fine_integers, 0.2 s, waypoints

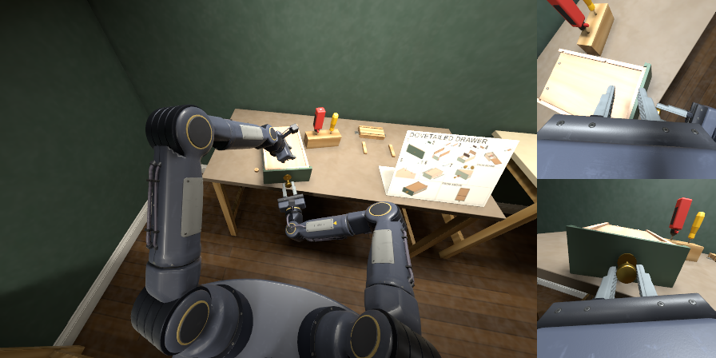R 609 16 849, 97 24 0, 24 -94 26, 30. L 665 24 1003, 53 -42 -74, -82 -48 -31, 36. Base. Camera 49 13 1583, 62 11 -78, 17 -99 0
60850,1562,84856,21406,5543,22190,3048,66499,2376,100289,24048,-15584,11060,3593,0,0,0

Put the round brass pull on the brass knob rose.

60898,1558,84897,21412,5538,22201,0,66362,4393,99874,24246,-17500,7415,3593,-6,10,-2
